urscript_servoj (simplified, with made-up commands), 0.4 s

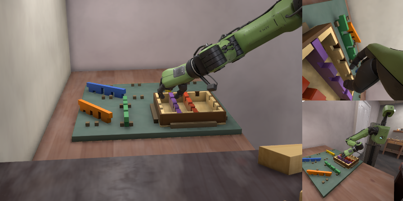R joints -11 58 124 -111 41, 331 -513 89, -41 -55 -73, 75 -66 6, 17, tips 19 27 125, 21 73 126, 6 43 74, -10 41 66. Torso joints 653. Base. Camera 1292 380 483, -67 -68 -30, -71 70 -1
servoj([-0.1976, 1.0204, 2.1590, -1.9296, 0.7128])
rq_move(211)
set_thumb([0.019, 0.027, 0.125])
set_index([0.021, 0.073, 0.126])
set_middle([0.006, 0.043, 0.074])
set_ring([-0.010, 0.041, 0.066])
set_torso([0.653])
set_base([0.000, 0.000, 0.0000])

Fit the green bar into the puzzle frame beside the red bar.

servoj([0.0580, 0.9839, 1.8831, -1.7536, 0.5319])
rq_move(204)
set_thumb([0.016, 0.023, 0.125])
set_index([0.016, 0.071, 0.126])
set_middle([0.006, 0.044, 0.073])
